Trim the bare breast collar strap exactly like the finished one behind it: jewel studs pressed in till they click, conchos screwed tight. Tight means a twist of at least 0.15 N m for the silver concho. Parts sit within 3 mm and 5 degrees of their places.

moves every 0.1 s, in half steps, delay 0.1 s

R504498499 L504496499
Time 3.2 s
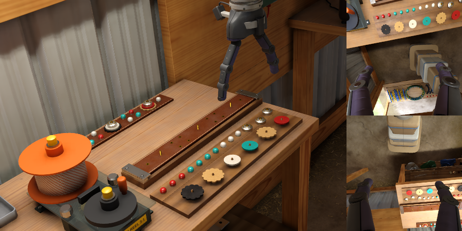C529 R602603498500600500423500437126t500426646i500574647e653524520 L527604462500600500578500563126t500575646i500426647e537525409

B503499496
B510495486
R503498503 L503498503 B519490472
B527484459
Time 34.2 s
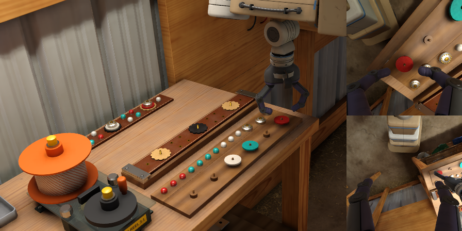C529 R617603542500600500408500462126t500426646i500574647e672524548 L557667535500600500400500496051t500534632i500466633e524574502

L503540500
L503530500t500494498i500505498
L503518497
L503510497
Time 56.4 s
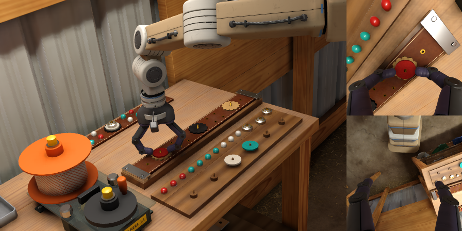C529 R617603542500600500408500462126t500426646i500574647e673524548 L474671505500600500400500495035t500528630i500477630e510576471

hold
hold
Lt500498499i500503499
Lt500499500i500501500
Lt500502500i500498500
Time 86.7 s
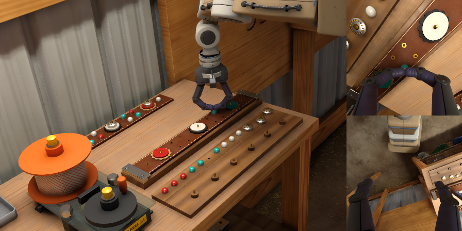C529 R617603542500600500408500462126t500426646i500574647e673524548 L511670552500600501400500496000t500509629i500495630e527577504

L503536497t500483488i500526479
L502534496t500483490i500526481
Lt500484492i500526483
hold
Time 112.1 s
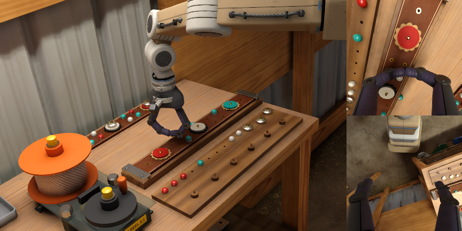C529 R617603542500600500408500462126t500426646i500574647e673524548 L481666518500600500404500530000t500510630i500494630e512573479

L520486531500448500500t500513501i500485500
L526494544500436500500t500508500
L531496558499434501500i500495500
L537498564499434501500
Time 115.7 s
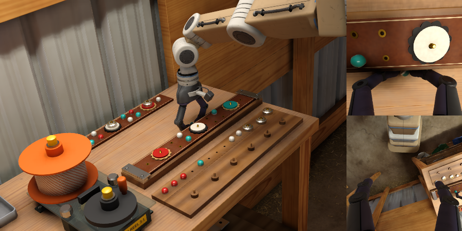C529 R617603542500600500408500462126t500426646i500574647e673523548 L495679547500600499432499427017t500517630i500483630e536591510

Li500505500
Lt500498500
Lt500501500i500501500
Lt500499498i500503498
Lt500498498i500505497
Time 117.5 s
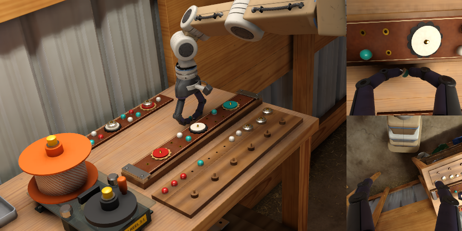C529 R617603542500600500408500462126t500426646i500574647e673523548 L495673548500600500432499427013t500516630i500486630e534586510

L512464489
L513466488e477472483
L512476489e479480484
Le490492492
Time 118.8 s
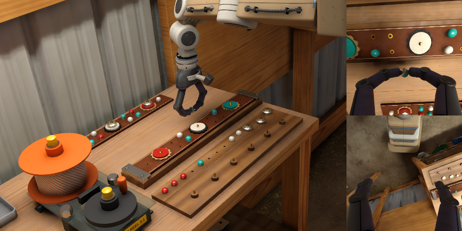C529 R617603542500600500408500462126t500426646i500574647e673524548 L496667547500600499432499427013t500516630i500486630e530580507

L508488490
L509480483
L514482468
L518490454e446480433
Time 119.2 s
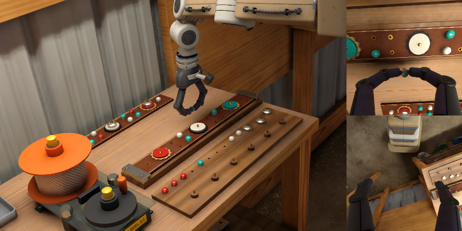C529 R617603542500600500408500462126t500426646i500574647e673524548 L496665545499600499432499427013t500516630i500486630e524578501

L523494439e445478423
L529496428e454482417
L532496425500500497500
L532496425i500504498
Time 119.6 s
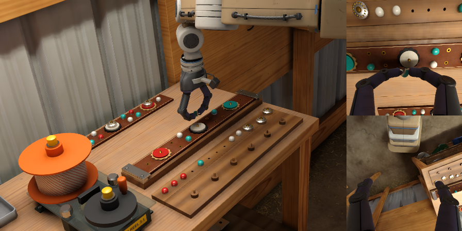C529 R617603542500600500408500462126t500426646i500574647e673524548 L500665533499600500432499426013t500516630i500486630e513574483

L529496425
L529498422
L527498423
L527498423
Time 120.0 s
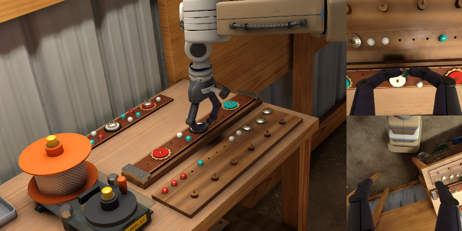C529 R617603542500600500408500462126t500426646i500574647e673524548 L505665517500600500432500426013t500516630i500486630e509574467

L527504423
L529512428
L523522439
L518528454
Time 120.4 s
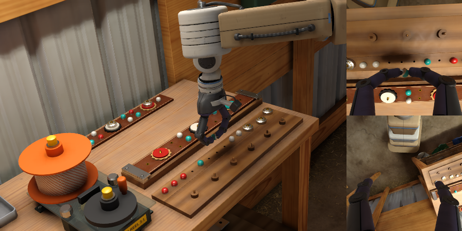C529 R617603542500600500408500462126t500426646i500574647e673524548 L510667502500600500432500426013t500516630i500486630e508576453

L511530476
L505530490
L503524497
L503518500
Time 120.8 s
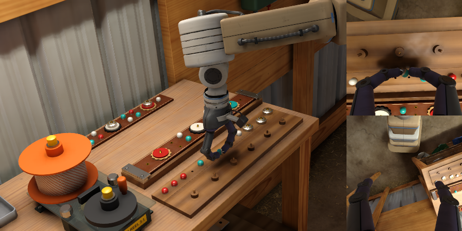C529 R617603542500600500408500462126t500426646i500574647e673524548 L511674498500600499432500426013t500516630i500486630e508578452

L503512500
L501506499t500499500i500502499
Li500501500
Lt500501500i500499500
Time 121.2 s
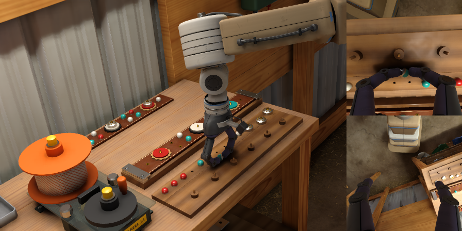C529 R617603542500600500408500462126t500426646i500574647e673524548 L511676498500600499432500427013t500516630i500486630e509578453

L504498499t500503500i500497500
Lt500506500i500495500
Lt500507500i500492500
Lt500507500i500492500
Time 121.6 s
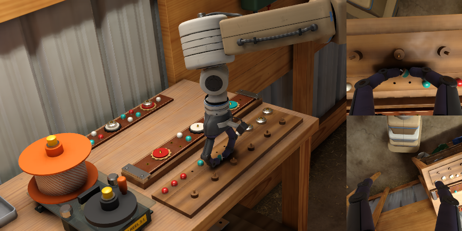C529 R617603542500600500408500462126t500426646i500574647e673524548 L512676498500600500432500427020t500520630i500483630e508578453

Li500493500
L501496499
hold
Lt500499501
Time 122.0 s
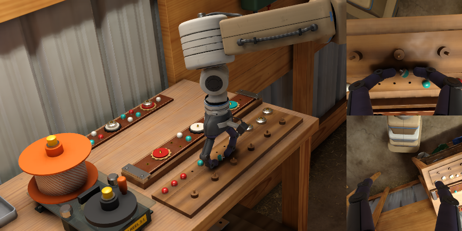C529 R617603542500600500408500462126t500426646i500574647e673524548 L511676498500600500432500427033t500525630i500476630e509578453

L503494500t500497500i500502500
L503488500
L503478497t500498500i500503501
L503470497
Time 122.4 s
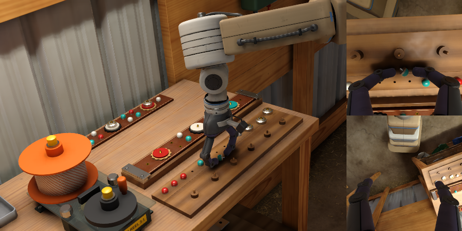C529 R617603542500600500408500462126t500426646i500574647e673524548 L511675498500600500432500426028t500523630i500477630e508578452

L503460497i500501500
L503454500
L503466500
L503484500
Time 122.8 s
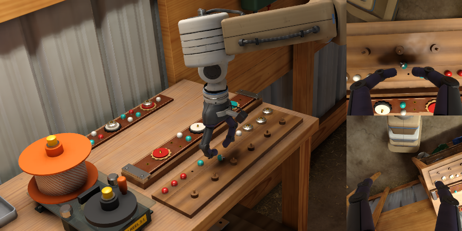C529 R617603542500600500408500462126t500426646i500574647e673524548 L511667498500600500432500426027t500522630i500478630e509576450

hold
hold
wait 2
L503498500
L500498503
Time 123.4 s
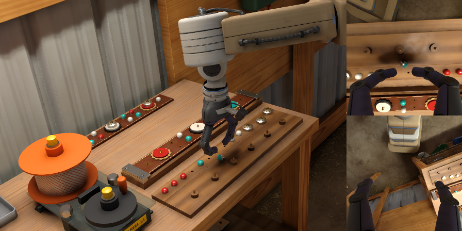C529 R617603542500600500408500462126t500426646i500574647e673524548 L511667498500600500432500426027t500522630i500478630e508576450

hold
L501496501
hold
hold
L501482499501494501500
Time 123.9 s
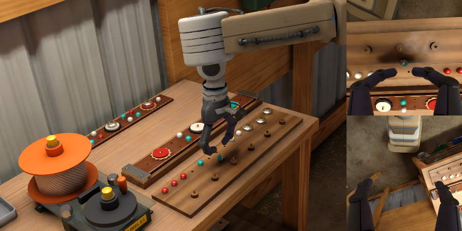C529 R617603542500600500408500462126t500426646i500574647e673524548 L511667499500600500432500426027t500522630i500478630e508576451

L501470499501488501500
L501474499500478500500
L501488499500468500500
L499496499500460500500
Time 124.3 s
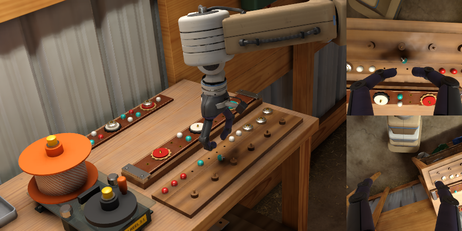C529 R617603542500600500408500462126t500426646i500574647e673524548 L511663499500600500443500418027t500522630i500478630e509575450

L499496499500458500500
L499496499500460500500
L499496499500460500500
L497498497500460500500
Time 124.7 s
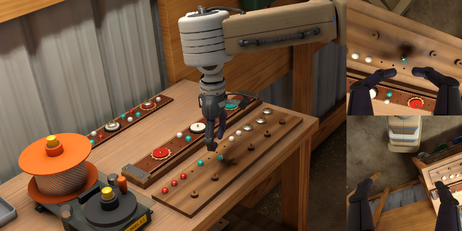C529 R617603542500600500408500462126t500426646i500574647e673524548 L510663499500600500470500405027t500522630i500478630e509575449

L499498499499460501500
L499496499499460501500
L499496499500460500500
L499496499500468500500
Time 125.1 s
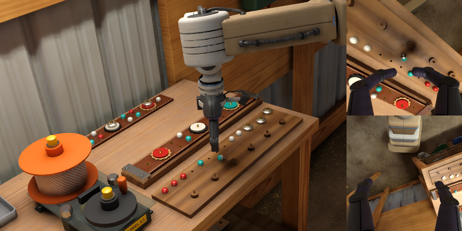C529 R617603542500600500408500462126t500426646i500574647e673524548 L509663498500600499498499400027t500522630i500478630e509575450

L500498497501474499500
L500502497501484486500
L500506497503494473500
L497508500503500465500e498498515
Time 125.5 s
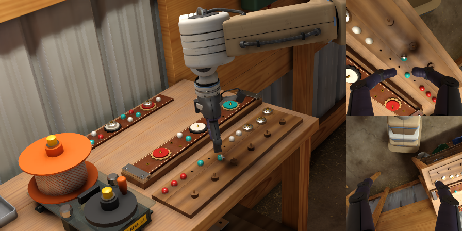C529 R617603542500600500408500462126t500426646i500574647e673524548 L509664498510600500510499401027t500522630i500478630e509576449

L499510499504500463500
L499508501506500465500
L500510497504500463500
L500510497504500463500
